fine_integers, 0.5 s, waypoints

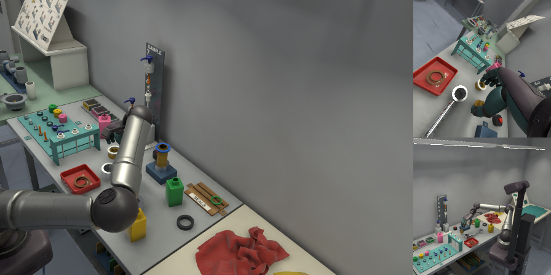R 494 33 137, 7 10 -99, 20 97 11, 67, tips 15 6 124, 21 88 126, 4 88 125, -12 89 121, -27 89 109. Base. Camera -160 -702 857, 72 41 -55, 56 -82 13
49385,3275,13659,3124,30644,1645,6698,1528,598,12428,2093,8792,12564,371,8800,12540,-1226,8908,12144,-2735,8919,10920,0,0,0

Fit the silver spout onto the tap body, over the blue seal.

47475,5138,9473,-1488,30724,1991,6728,1534,566,12427,2092,8742,12562,372,8818,12542,-1223,8927,12144,-2747,9036,10916,1,0,0
